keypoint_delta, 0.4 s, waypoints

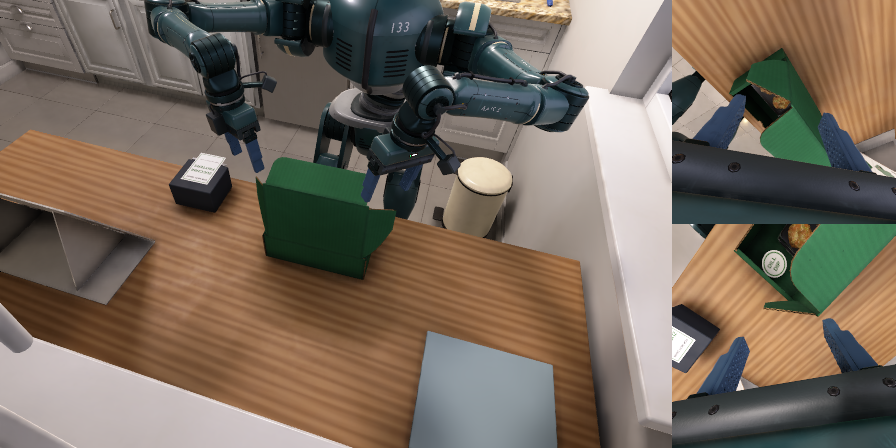R -169 547 661, 15 99 -8, 63 -16 -76, 80. L 109 530 557, -17 98 4, -86 -13 -49, 80. Base. Camera 1621, 2 75 66, 100 -3 0

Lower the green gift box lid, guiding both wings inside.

R499546464517499510503499499 L504562492492497508499502494 B500500500
